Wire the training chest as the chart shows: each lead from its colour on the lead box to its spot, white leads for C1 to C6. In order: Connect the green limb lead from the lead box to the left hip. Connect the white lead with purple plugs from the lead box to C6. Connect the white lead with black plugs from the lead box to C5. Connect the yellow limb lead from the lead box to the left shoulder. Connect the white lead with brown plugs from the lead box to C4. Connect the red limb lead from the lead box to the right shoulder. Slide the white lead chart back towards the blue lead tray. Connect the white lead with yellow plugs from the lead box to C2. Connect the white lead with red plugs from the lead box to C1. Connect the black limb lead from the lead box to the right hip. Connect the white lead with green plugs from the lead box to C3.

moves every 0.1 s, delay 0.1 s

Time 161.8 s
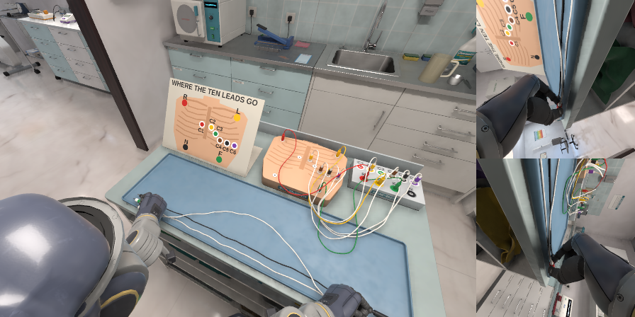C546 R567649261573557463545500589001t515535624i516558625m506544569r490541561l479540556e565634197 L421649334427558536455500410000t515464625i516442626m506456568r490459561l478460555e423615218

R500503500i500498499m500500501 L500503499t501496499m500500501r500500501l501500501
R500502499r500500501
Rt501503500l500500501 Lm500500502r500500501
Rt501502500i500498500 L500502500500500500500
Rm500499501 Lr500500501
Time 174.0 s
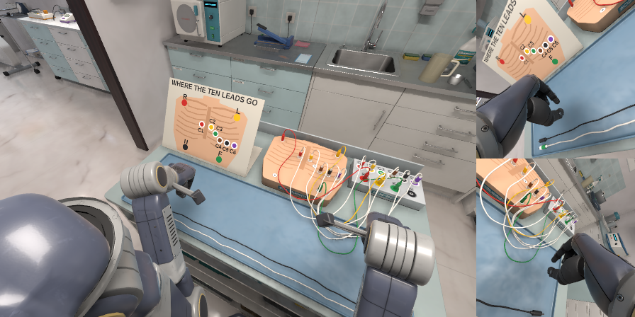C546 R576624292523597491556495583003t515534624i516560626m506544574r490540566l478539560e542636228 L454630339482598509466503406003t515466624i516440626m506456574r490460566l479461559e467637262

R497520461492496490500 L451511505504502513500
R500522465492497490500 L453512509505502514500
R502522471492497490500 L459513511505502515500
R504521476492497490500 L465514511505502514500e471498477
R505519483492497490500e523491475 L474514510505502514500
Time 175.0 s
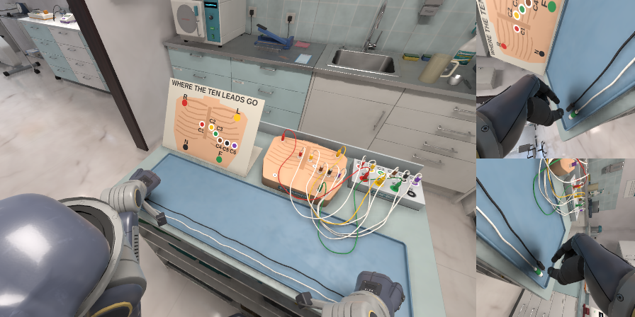C546 R578642266554580473545500589003t515534624i516560626m506544574r490540566l478539560e563633191 L418642347445580524460500409003t515466624i516440626m506456574r490460566l479461559e444635245

hold
hold
R500500499
R500501499 L501500499
hold
hold
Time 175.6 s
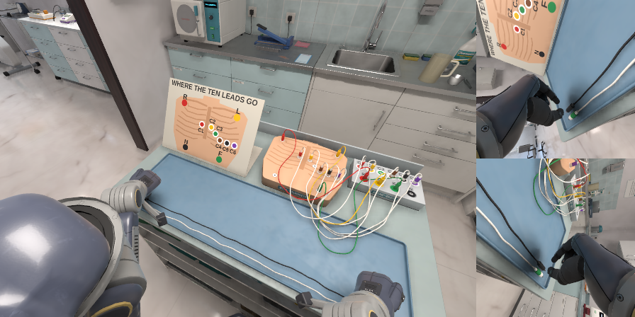C546 R577642266553580473545500589003t515534624i516560626m506544574r490540566l478539560e563633191 L418642347445580524459500409003t515466624i516440626m506456574r490460566l479461559e443635244

hold
R504509500498500495500 L497508502503501505500
R507518500496500490500 L495517505505502510500
R506518500495500489500 L495519503505502511500
R504515500495500489500 L498515502505502510500
R501513500495499490500 L500512500505502510500
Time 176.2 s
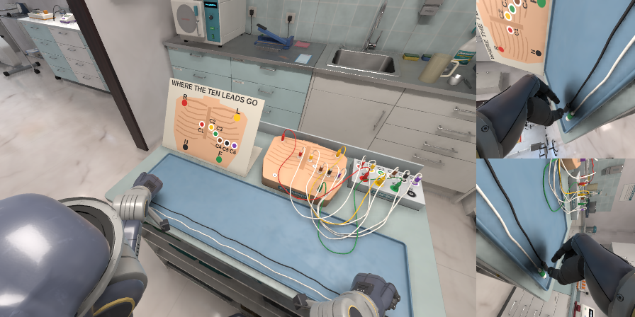C546 R580647266562572468545500589003t515534624i516560626m506544574r490540566l478539560e564632190 L416648349437572529458500409003t515466624i516440626m506456574r490460566l479461559e438631237

R500510500496499492500 L501510499504502509500
R502508503498500495500 L502508502503501505500
R504506506 L503507505
R503504505 L502504504
R500503501
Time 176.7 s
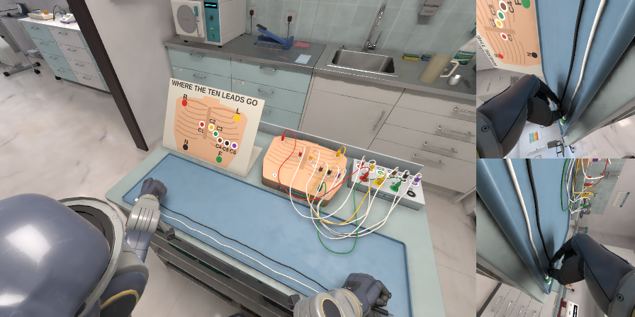C546 R582652268571561465545499589003t515533624i516558625m506544574r490540566l478539560e564633193 L417652350429561535456500410003t515467624i516441626m506456574r490460566l479461559e437630234

Ri500503501 Li500498500
Rt501503499i500501500 Li500504500
Rt501506499i501496499m500500498r500500498l501500498
R500502501m500500497r500500497 L500502499i500503500
R499496501499500500500m500500497l501500497 L501496498499500500500t501494498i501503498m500500499r500500499
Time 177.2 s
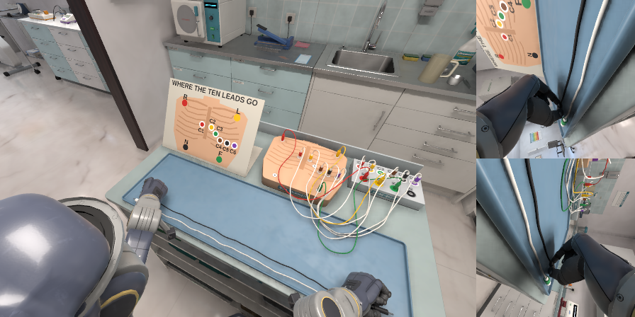C546 R582652268571561465545499589002t515534624i516558625m506544574r490540566l479539559e564633193 L417652351429561536456501410002t515467625i516443626m506456574r490460566l479461559e437630234

R496490501m500500497r500500497 L502490498500500501500t501493498i501504498m500500497r500500497l500500497
R492488498499500499500m500500497l500501498 L500488496501500502500
R488491494499499498500t500503499m500500497r500501498 L498491493501500502500t500495499i500505499m500500497r500500497
R485496491l500501499 L497495492m500500497r500499498l500499498
R484498490 L496498491500500501500m500500497r500499498
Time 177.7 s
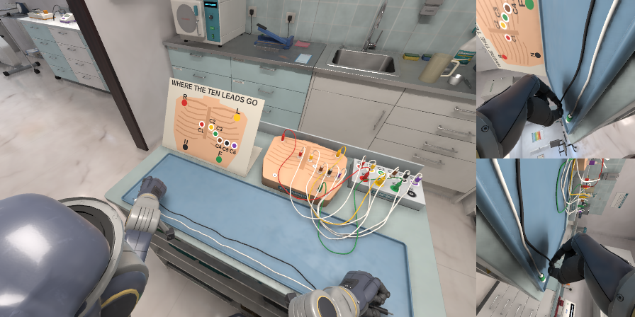C546 R578648267572559464545500590001t515535624i516558625m506544569r490540561l479540556e563634194 L417648349428559536455500410001t515465624i516443626m506456571r490460563l478461557e436629231

R483500491 L496499491
R483500491499501500500 L495500491
R484502490499501499500 L494502491
R486504490499500498500 L494503492501500501500
R492503494 L497502495
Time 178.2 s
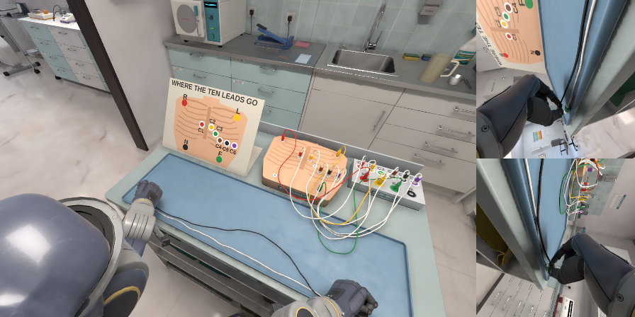C546 R569648263573558464545500589001t515535624i516558625m506544568r490541561l479540555e564634196 L414648344427558536455500410001t515465624i516443626m506456568r490459561l478460555e434625226

hold
hold
hold
hold
R500501499 L500501500
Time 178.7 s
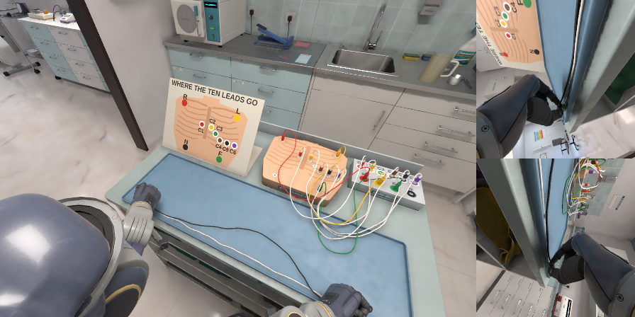C546 R567649261573557463545500589001t515535624i516558625m506544568r490541561l479540555e564634197 L414649343427558537455500411001t515465624i516443626m506456568r490459561l478460555e434625225

R500502499 L500502499
R500503499t501503499i500498499 L500503499t500496499
R500503499m500500501 L500503499i501504498m500500501
Rt501502500i500499500r500500501l500500501 Li501504499r500500501l501501501
Rm500499502 Lt502497500
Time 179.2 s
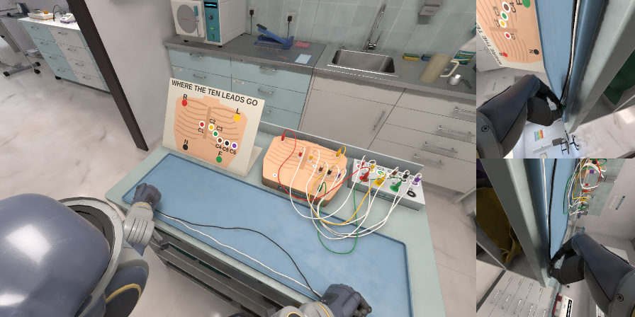C546 R567650261573557463545500589001t515535624i516558625m506544568r490541561l479540555e564634197 L414650343427557537455500410001t514465624i516443626m506456569r490459561l478460555e434625225

R500501500 L500502500i501503499
Rr500500501 Lm500501501r500500501
Ri500498499l501499501 Li500503499
R500501500 Ll500500501
R500502499
